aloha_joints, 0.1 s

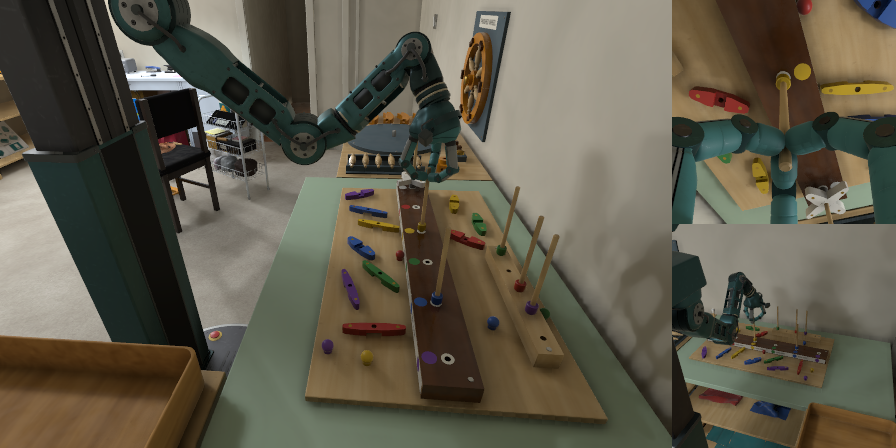R joints -8 41 92 -32 -106 -141, 586 19 166, -1 3 -100, -67 74 2, 3, tips 0 -9 135, 9 5 136, -9 5 135. Torso joints 644. Base. Camera 476 -694 476, -10 85 -51, 99 11 -1
[-0.142, 0.717, 1.612, -0.561, -1.851, -2.453, 0.02, 0.000, -0.009, 0.135, 0.009, 0.005, 0.136, -0.009, 0.005, 0.135, 0.644, 0.000, 0.000, 0.000]

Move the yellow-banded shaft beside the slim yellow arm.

[-0.142, 0.711, 1.608, -0.559, -1.844, -2.448, 0.00, 0.000, -0.007, 0.135, 0.005, 0.003, 0.134, -0.006, 0.004, 0.133, 0.644, 0.000, 0.000, 0.000]
